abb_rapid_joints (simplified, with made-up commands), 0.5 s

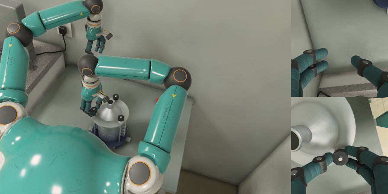R joints 136 34 -72 112 114 -91 -56, 310 57 203, 2 -4 -100, -97 25 -3, 17, tips 0 -18 145, 12 16 146, -12 16 146. L joints 129 61 -76 78 -73 105 -137, 560 186 264, 0 0 -100, -100 9 0, 37, tips 0 28 146, 12 -27 146, -12 -26 146. Torso joints 394. Base. Camera -238 -270 999, 65 15 -74, 35 -93 12
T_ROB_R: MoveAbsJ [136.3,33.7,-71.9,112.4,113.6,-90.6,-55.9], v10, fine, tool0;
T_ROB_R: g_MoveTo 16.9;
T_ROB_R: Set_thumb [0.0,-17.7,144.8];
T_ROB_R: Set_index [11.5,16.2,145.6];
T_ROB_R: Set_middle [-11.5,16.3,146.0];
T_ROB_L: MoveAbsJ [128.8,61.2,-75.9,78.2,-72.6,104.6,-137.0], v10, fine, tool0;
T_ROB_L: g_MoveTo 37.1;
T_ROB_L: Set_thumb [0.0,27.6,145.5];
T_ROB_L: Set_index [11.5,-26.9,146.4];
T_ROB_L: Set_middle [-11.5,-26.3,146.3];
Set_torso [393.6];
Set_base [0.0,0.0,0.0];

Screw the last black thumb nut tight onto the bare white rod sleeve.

T_ROB_R: MoveAbsJ [144.6,35.9,-80.8,113.1,118.9,-82.2,6.7], v80, fine, tool0;
T_ROB_R: g_MoveTo 1.9;
T_ROB_R: Set_thumb [0.0,-5.7,140.9];
T_ROB_R: Set_index [11.5,8.7,143.7];
T_ROB_R: Set_middle [-11.5,7.3,143.5];
T_ROB_L: g_MoveTo 37.2;
T_ROB_L: Set_thumb [0.0,27.1,145.6];
T_ROB_L: Set_index [11.5,-26.9,146.1];
T_ROB_L: Set_middle [-11.5,-26.7,146.2];
